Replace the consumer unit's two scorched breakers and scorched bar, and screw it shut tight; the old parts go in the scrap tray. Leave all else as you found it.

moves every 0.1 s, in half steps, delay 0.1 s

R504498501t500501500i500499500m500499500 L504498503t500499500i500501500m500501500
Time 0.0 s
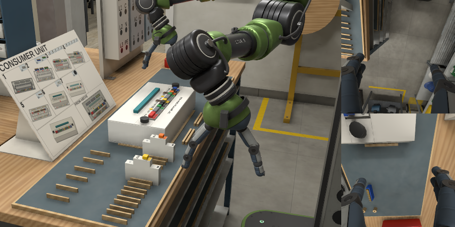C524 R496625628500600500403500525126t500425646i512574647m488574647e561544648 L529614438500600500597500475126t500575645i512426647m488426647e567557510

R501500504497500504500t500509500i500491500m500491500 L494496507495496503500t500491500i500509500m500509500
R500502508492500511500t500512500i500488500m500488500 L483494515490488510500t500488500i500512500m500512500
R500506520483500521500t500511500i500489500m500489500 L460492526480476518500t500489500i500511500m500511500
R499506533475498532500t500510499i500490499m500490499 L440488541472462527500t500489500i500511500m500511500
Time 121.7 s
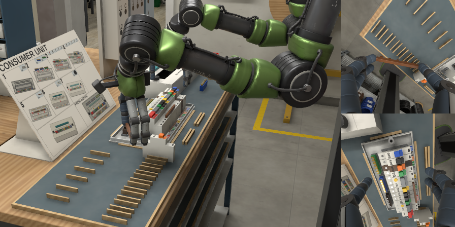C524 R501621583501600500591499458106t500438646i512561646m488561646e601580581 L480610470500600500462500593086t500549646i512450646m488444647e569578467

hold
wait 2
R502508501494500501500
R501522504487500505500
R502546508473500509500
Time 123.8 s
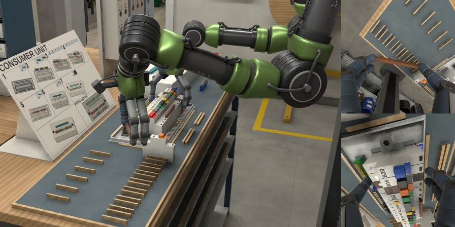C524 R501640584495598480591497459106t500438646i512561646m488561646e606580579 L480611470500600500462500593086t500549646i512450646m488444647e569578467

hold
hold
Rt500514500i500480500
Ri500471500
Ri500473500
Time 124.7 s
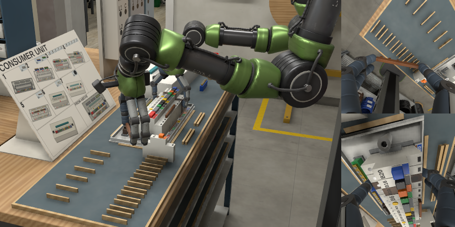C524 R501641584495598480591496459091t500446645i512547647m488561646e606580579 L480610470499600500462500593086t500549646i512450646m488444647e569578467

R497496503t500521499
Rt500525499
Rt500528499
hold
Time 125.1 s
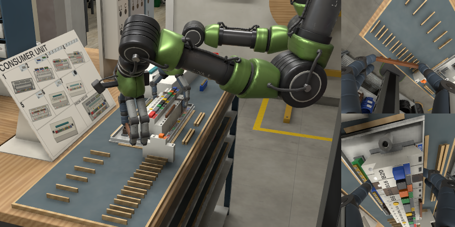C524 R501641584495598479591496459089t500449645i512549647m488561646e606580579 L479611470500600500462500593086t500549646i512450646m488444647e569578467

hold
Rt500501500
Rt500501501
Rt500502501
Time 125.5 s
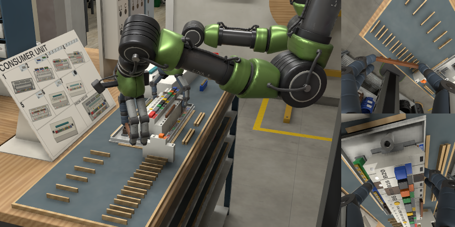C524 R501641584495598479591496459090t500449645i512550647m488561646e606580579 L480611470500600500462500593086t500549646i512450646m488444647e569578467

Rt500504501i500485500
Rt500505500i500504500
Rt500503500i500506500m500502500
Rt500501500i500506500m500503500
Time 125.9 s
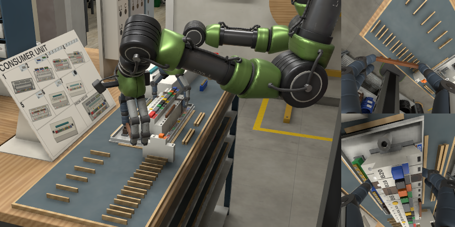C524 R501640584495598480591496459092t500447646i512550647m488561646e606580579 L480611470500600500462500593086t500549646i512450646m488444647e569578467

Rt500498500i500504500m500505500
Rt500490500i500507500m500507500
Ri500507499m500503500
Rm500499500
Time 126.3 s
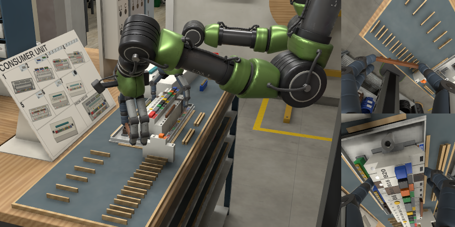C524 R501640584495598480591497459103t500443646i512557647m488568646e606580579 L480611470500600500462500593086t500549646i512450646m488444647e569578467

Rm500495500
Rt500509500i500491500m500495500
Rt500513500i500471501
Ri500471500
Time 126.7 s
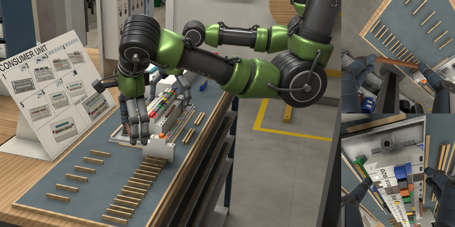C524 R501640584495598480591497459101t500442646i512557647m488563647e606580579 L480611470500600500462500593086t500549646i512450646m488444647e569578467

Ri500475499
Rt500506500i500468496
Rt500510500i500468496
Rt500515500i500468496
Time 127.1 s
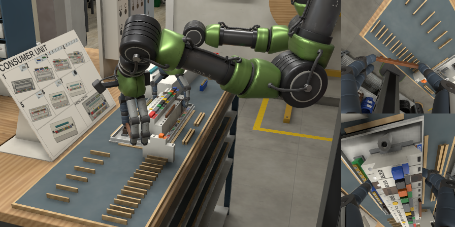C524 R501640584495598480591496459092t500446645i512547647m488562647e606580579 L480610470499600500462500593086t500549646i512450646m488444647e569578467

Rt500520499i500468495
Rt500524498
Rt500527498
hold
hold
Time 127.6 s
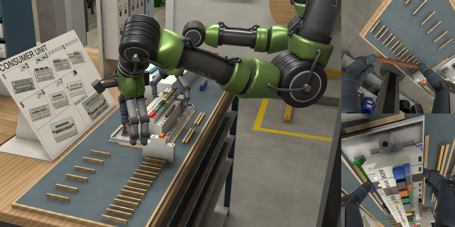C524 R501641584495598480591496459090t500449645i512549647m488562647e606580579 L480611470500600500462500593086t500549646i512450646m488444647e569578467

hold
hold
R502476500
R502454500
R502432500
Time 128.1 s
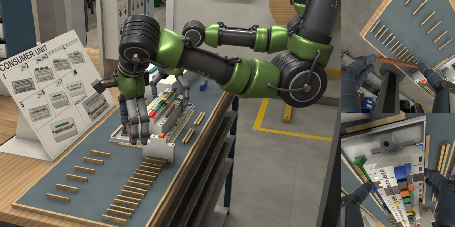C524 R501640584495598479591496459089t500450645i512550647m488562647e606580579 L480611470500600500462500593086t500549646i512450646m488444647e569578467

R507426504
R514410523500504500500
R528398553500510500500
R549420595500522500500
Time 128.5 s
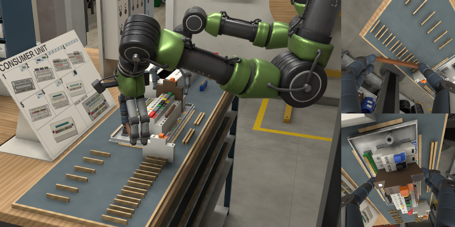C524 R501627585494598480591497459089t500450645i512550647m488562647e606580579 L480611470500600500462500593086t500549646i512450646m488444647e569578467

R568454631500534500500
R580484651500542500500
R585496658500546498500
R586500660501548498500
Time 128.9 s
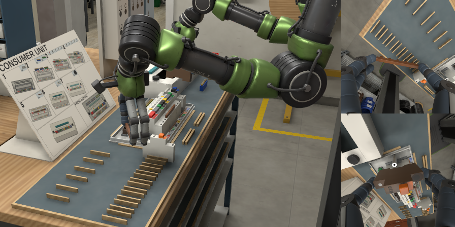C524 R511617605490598480582497444089t500450645i512550647m488562647e610579575 L480611470500600500462500593086t500549646i512450646m488444647e569578467

R583500658501548498500
R580502659502548500500
R574502663502548500500
R564504670501548498500
